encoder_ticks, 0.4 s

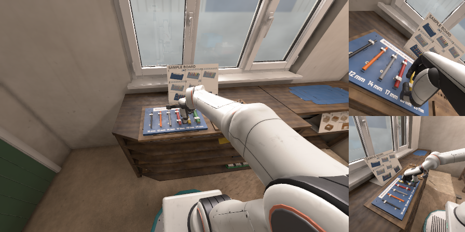R joints -2 -15 127 -13 33 -2, 547 27 73, 5 -1 -100, 100 -2 5, 6, tips 25 46 154, 25 87 157, 9 61 104, -14 57 91, -30 56 83. Torso joints 284. Base. Head -7 42. Camera 24 146 578, 74 -9 -67, -12 -99 0
2029,1877,3494,1901,2422,2022,6,25,46,154,25,87,157,9,61,104,-14,57,91,-30,56,83,284,0,0,2048,1968,2526

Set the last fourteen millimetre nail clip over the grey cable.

2209,1859,3502,2112,2472,1670,6,25,46,154,25,86,157,9,62,105,-14,57,94,-30,56,84,284,0,0,2048,1969,2525
